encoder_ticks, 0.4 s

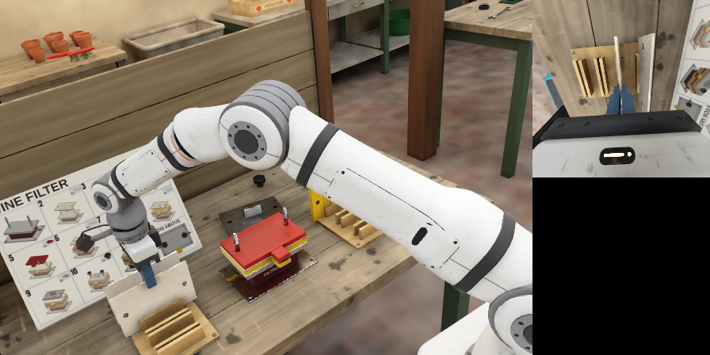R joints 58 56 66 0 58 -62, 426 -579 122, 0 1 -100, 8 -100 -1, 3. Torso joints 565. Base. Camera 498 213 771, -37 -78 -52, -86 49 -14
2705,2680,2803,2050,2711,1340,3,565,0,0,2048

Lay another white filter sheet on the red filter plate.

2721,2574,2890,2053,2669,1329,0,565,0,0,2048
